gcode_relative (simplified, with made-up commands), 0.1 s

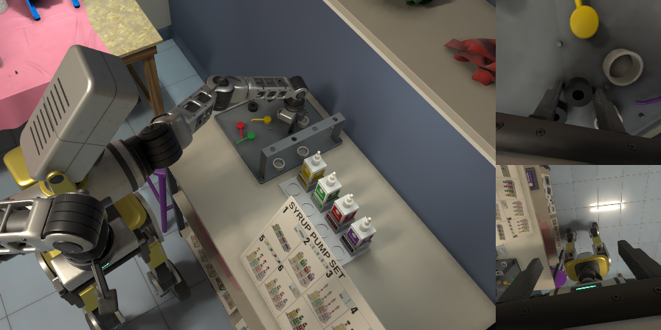R 340 -25 586, 0 0 -100, 0 -100 0, 110. L -3 745 19, 0 0 -100, -36 93 0, 46. Base. Camera 642 -20 1302, -40 36 -84, 62 78 4

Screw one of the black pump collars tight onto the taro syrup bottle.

T2 G91 G1 X0.0 Y0.0 Z0.0 A0.0 B0.0 C0.0 S6.2
